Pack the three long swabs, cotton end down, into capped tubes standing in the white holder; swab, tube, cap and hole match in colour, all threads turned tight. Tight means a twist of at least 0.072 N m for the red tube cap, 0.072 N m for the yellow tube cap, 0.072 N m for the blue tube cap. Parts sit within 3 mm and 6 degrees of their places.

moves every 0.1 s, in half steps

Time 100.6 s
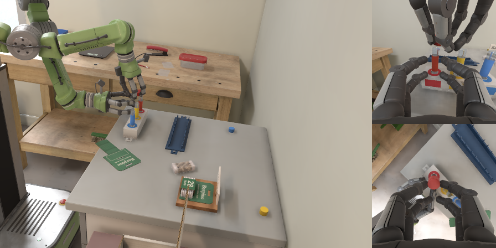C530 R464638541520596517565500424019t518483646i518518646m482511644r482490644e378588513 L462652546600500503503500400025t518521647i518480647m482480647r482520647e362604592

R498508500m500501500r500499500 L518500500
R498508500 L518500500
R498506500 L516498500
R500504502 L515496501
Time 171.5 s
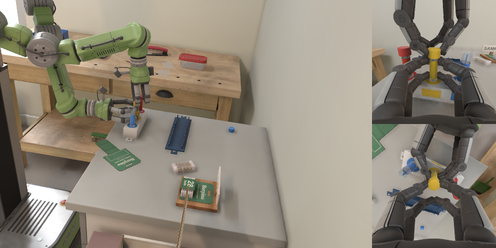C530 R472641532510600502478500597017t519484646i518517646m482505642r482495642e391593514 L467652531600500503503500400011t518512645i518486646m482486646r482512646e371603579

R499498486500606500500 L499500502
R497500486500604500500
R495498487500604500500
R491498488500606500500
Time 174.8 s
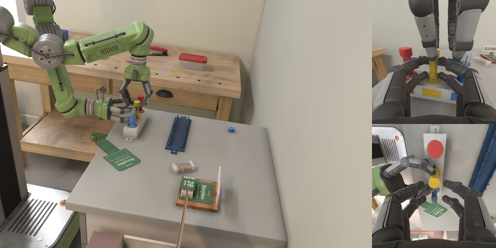C530 R467640527499599490600501492037t518474646i518526647m482526646r482475646e395595516 L466651531600500504504500400020t518517645i518481646m482480646r482517645e371603579

R498504500 L498502500
L498502499
Lt500501500
Lt500502501i500499501r500502501
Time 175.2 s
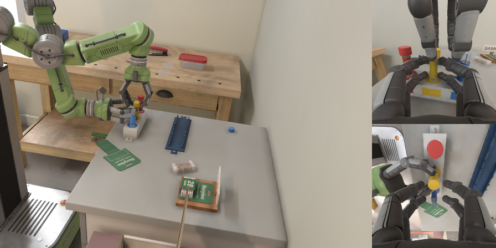C530 R467641527499599490600501492037t518474646i518526647m482526646r482475646e395595516 L466652531600500504504500400020t518517645i518481646m482480646r482517645e371603579

Lt500503501r500503501
Lt500503501r500503501
Lt500502501i500499500r500502501
Lm500499500
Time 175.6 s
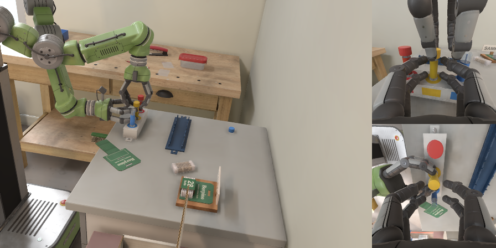C530 R467641527499599490600501492037t518474646i518526647m482526646r482475646e395595516 L466652531600500504504500400025t518520646i518480647m482480646r482520646e371603579

hold
hold
hold
hold
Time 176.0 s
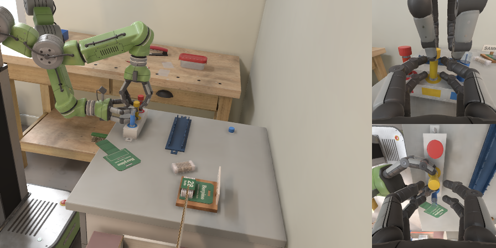C530 R467641527499599490600501492037t518474646i518526647m482526646r482475646e395595516 L466652531600500504504500400026t518520646i518479647m482479646r482521647e371603579

hold
R499490494500496500500i500499500m500499500 L494498501
R501482489498490500500t500504500i500493499m500493499r500506499 L486498501
R505476480496472501500t500501500i500498500m500499500r500501500 L473500500
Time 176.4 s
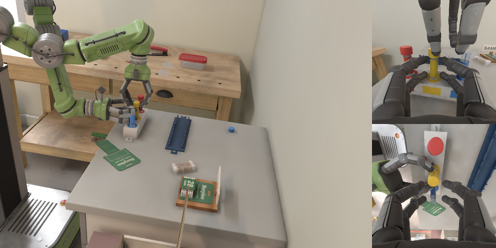C530 R468638525499599489600501498032t518476646i518523646m482523646r482477646e395594516 L465652531600500504504500400026t518520646i518479647m482479646r482521647e370603579

R509474469494450501500t500504499i500493498m500493498r500507498 L465498498
R510478456492426502500t500499501i500502501m500502501r500498501 L461488493
R511486446488406503500i500502501 L462478487
R513496437485394506500m500504501 L472462478
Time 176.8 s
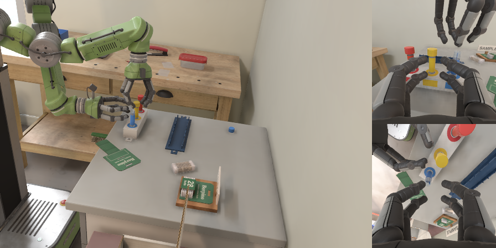C530 R471635515505599484585504553032t518476647i518523647m482523647r482476646e394593513 L457649529600500503503500400026t518520646i518479647m482479646r482521647e367602581

R518504430481392507500 L481448472
R526510421479392507500i500501500 L489436464
R531514416477392508500 L492430461
R536516411475392508500 L495430462
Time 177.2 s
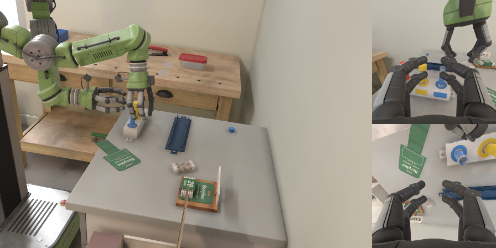C530 R477637498516596477520519596033t518475647i518524647m482525647r482476647e392594508 L455635521600500504504500400026t518520646i518479647m482479646r482521647e365599581

R539518408473392509500 L495436464
R543518407469392510500 L495450472
R545520408465394509500 L496464483
R548522412463396509500 L498482492
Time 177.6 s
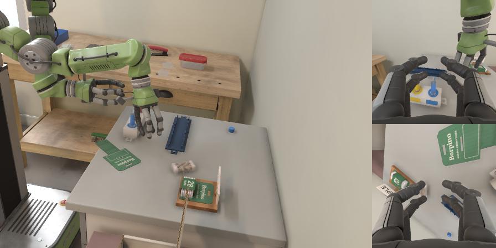C530 R488642478528592473446538575033t518475647i518525647m482525647r482476647e393594501 L454626515600500504504500400026t518520646i518479647m482479646r482521647e365595579

R551520415461398510500
R551520421457398511500 L499498502
R551520430453398510500
R547518439449402509500
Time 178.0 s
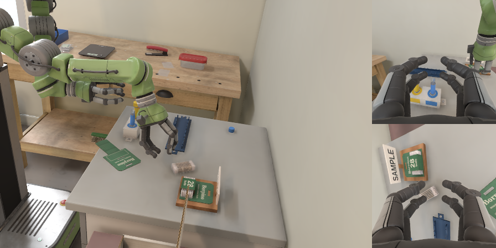C530 R499646461542586471411544504033t518475647i518525647m482525647r482476647e397592494 L455626515600500504504500400026t518520646i518479647m482479646r482521647e365595579

R543514448445404510500
R535510460439406511500
R530508472436410510500
R521506485440420509500
